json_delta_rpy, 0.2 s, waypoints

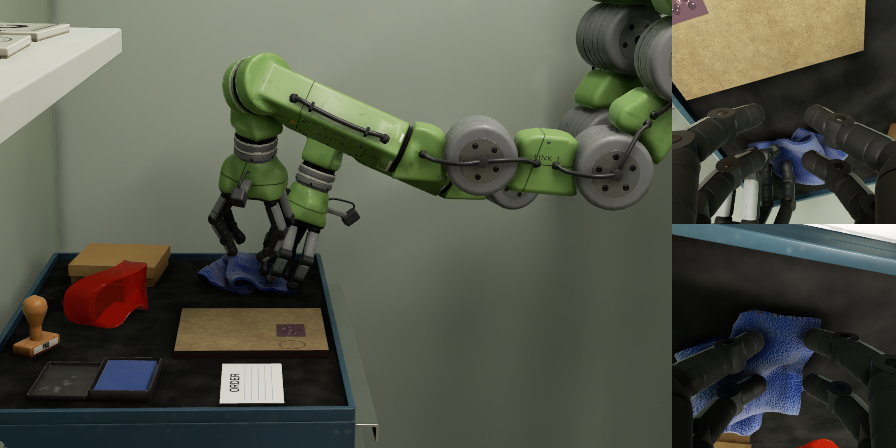R 626 -19 26, 32 11 -94, -31 95 0, 26, tips 18 -21 146, 18 21 147, -18 21 146, -18 -21 147. L 656 114 109, 7 -31 -95, 98 -15 12, 27, tips 19 22 146, 18 -22 147, -18 -21 147, -18 21 146. Camera 483 1643 518, 3 -97 -24, -100 -4 2

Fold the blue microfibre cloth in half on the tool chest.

{"right": {"position": {"x": 0.0, "y": 0.0, "z": -0.3}, "rotation": {"roll": -0.1, "pitch": -0.5, "yaw": -0.3}, "grip": 0.22, "thumb": {"thumb_x": 0.8, "thumb_y": -0.7, "thumb_z": -0.1}, "index": {"index_x": 0.0, "index_y": -0.1, "index_z": -0.1}, "middle": {"middle_x": 0.0, "middle_y": -0.8, "middle_z": 0.0}, "ring": {"ring_x": 0.0, "ring_y": -0.1, "ring_z": 0.0}}, "left": {"position": {"x": 0.2, "y": 0.2, "z": -0.2}, "rotation": {"roll": 0.2, "pitch": 0.1, "yaw": 0.8}, "thumb": {"thumb_x": 0.0, "thumb_y": 0.3, "thumb_z": 0.7}, "index": {"index_x": 0.0, "index_y": -0.6, "index_z": 0.1}, "middle": {"middle_x": 0.0, "middle_y": 0.1, "middle_z": 0.1}, "ring": {"ring_x": 0.0, "ring_y": -0.1, "ring_z": 0.1}}}
